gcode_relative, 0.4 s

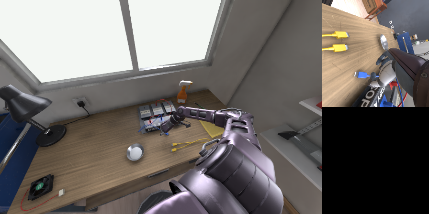R 393 -311 46, 31 0 -95, 0 100 0, 14, tips 14 20 89, 14 58 89, 6 36 61, -8 34 54, -18 33 50. Base. Head -39 46. Camera 113 -54 679, 54 -43 -72, -62 -78 0

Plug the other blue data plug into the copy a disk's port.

G91 G1 X1.3 Y-11.1 Z-22.5 A0.0 B0.0 C16.4 S19.0
M100 (thumb) -0.1 -5.2 1.4
M100 (index) -0.9 4.7 2.3
M100 (middle) -0.3 0.0 1.0
M100 (ring) -0.2 0.0 1.0
M100 (little) -0.1 -0.1 1.1
